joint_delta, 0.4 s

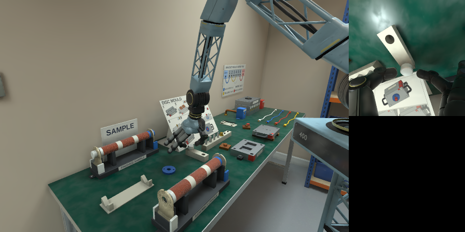R joints 29 43 -14 121 25 5 -84, 495 -418 51, 8 -23 -97, 94 35 0, 44, tips 0 -35 158, 30 124 157, 0 33 160, -30 125 157. Torso joints 547. Base. Camera 542 486 482, 4 -96 -28, -100 -4 0

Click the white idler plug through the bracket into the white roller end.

R506501506500499496498499t500502500i500500500m500499500r500500500 B500500500
